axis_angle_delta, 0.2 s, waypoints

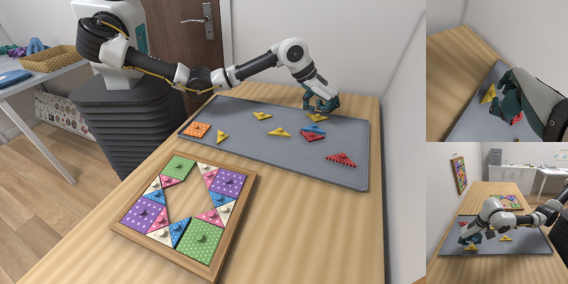R 736 -172 33, 0 0 -100, 96 -29 0, 11, tips 17 28 106, 18 65 108, 7 43 74, -10 40 66, -22 39 59. Base. Camera 509 -783 440, -17 74 -65, 99 13 -11

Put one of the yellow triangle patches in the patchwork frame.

position: 0.0 -0.2 0.0; gripper: 1.1; thumb: -0.1 -0.1 0.0; index: 0.0 0.0 0.0; middle: 0.0 0.0 0.0; ring: 0.0 0.0 -0.1; little: 0.0 0.0 0.0
base: 0.0 0.0 0.0
